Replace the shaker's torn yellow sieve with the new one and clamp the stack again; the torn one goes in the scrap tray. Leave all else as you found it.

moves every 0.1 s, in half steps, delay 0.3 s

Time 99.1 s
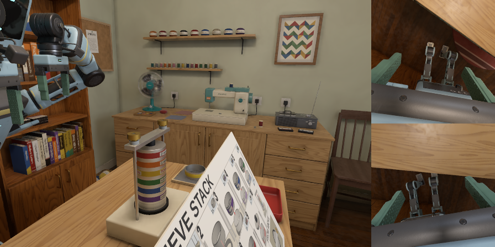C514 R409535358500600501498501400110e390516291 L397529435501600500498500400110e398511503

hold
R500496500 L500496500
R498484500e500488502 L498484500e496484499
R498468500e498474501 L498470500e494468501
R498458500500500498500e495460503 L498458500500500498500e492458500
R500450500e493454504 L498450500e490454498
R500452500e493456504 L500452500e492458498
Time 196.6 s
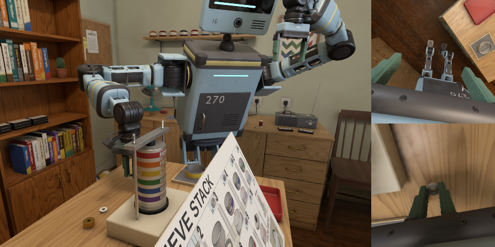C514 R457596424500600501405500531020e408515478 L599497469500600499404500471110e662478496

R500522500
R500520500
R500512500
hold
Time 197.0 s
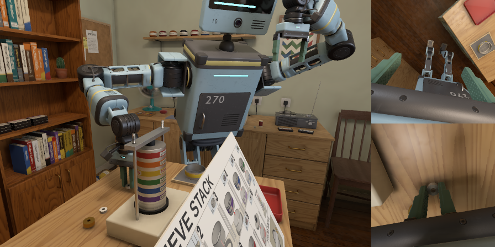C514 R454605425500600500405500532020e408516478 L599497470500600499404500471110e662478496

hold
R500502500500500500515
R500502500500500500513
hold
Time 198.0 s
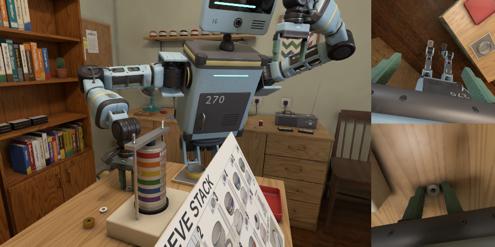C514 R454607425500600500405500532033e409517477 L599497469500600499404500471110e662478496

R509418486500502500505
R514404476
R517400471502502500500
R518400467
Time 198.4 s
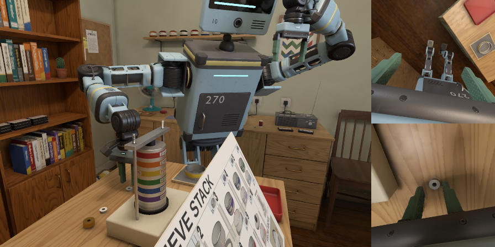C514 R455598424500600500405500532034e408516479 L599497469500600499404500471110e662478496

R514402464500502500508
R514402464500504500500
R514400464502504500503
R516402465
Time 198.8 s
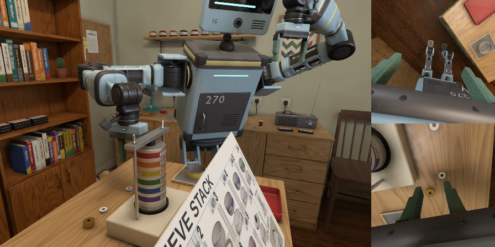C514 R458579418500600500406500533038e409514477 L599497469500600499404500471110e662478496

R519404461500502500500e525474454
R528410457e535472448
R542416452500502500500
R559446448500502500500
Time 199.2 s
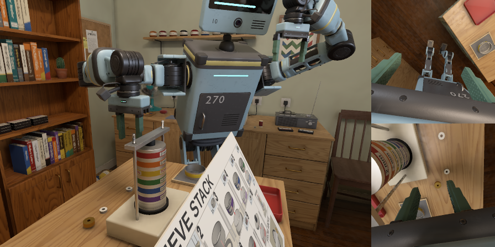C514 R462554409500600500407500536049e413512470 L599497469500600499404500471110e662478496

R572470445500502500500
R565492451
R548504462
R523508479
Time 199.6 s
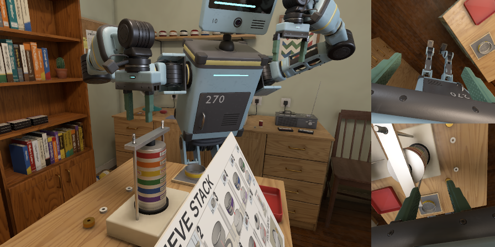C514 R472539399500600500407500537049e422506457 L599497469500600499404500471110e662478496

hold
hold
R500500500
R500504500
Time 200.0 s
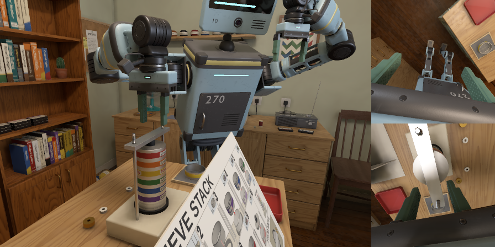C514 R481539392500600501407500538049e432505447 L599497469500600499404500471110e662478496

R500520500
R500536500
R500538500
R500528500
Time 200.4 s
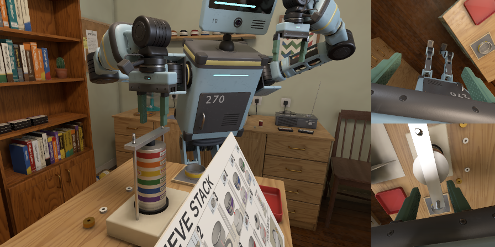C514 R481540392500600500407500537049e432505447 L599497469500600499404500471110e662478496

R500514500
R500504500
hold
R500500500500500500467
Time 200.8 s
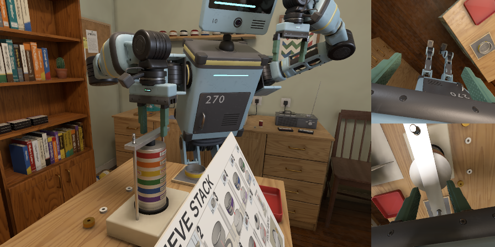C514 R481547392500600500407500537049e431508448 L599497469500600499404500471110e662478496

hold
hold
hold
hold
hold
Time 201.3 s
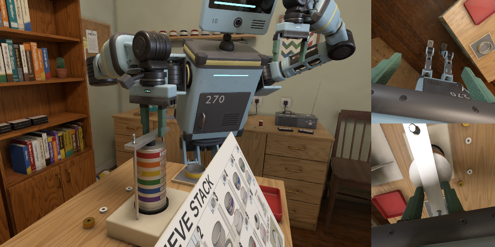C514 R481547392500600500407500538028e430508448 L599497469500600499404500471110e662478496

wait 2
R500476500e500484502
R500452500
R502444500
R499450504
R488464518
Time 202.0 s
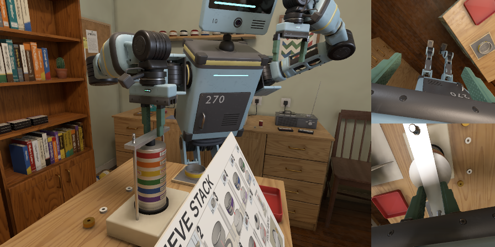C514 R481546392500600500407500538027e431506448 L599497469500600499404500471110e662478496

R475482535
R463506561
R457528580500502500500
R463554582500510500500
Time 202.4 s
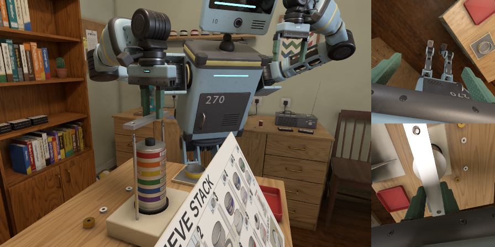C514 R480535393500600500407500537027e431503448 L599497469500600499404500471110e662478496

R475572574500520500500
R482584568502532500500
R486588562502538500500
R488590559500540500500
